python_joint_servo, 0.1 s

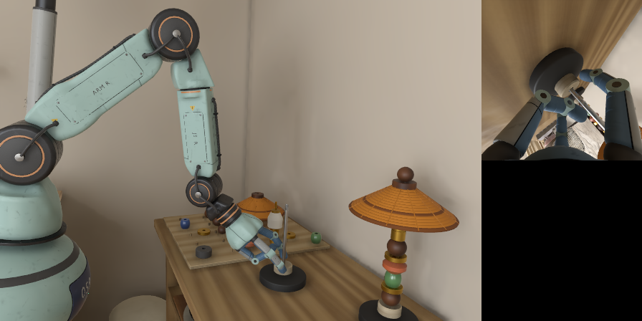R joints -8 37 129 31 -39 -6, 506 -9 855, 66 -23 -71, 67 -24 70, 56, tips 0 28 102, 35 20 147, -35 20 147. Torso joints 286. Base. Camera 256 -797 1265, 19 96 -19, 98 -19 3
arm.servo_j([-0.132, 0.650, 2.255, 0.542, -0.687, -0.097])
arm.gripper.move(0.056)
arm.move_thumb(0.000, 0.028, 0.102)
arm.move_index(0.035, 0.020, 0.147)
arm.move_middle(-0.035, 0.020, 0.147)
torso.move(0.286)
base.move(0.000, 0.000, 0.000)

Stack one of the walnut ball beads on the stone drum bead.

arm.servo_j([-0.135, 0.645, 2.262, 0.543, -0.690, -0.096])
arm.move_index(0.034, 0.020, 0.146)
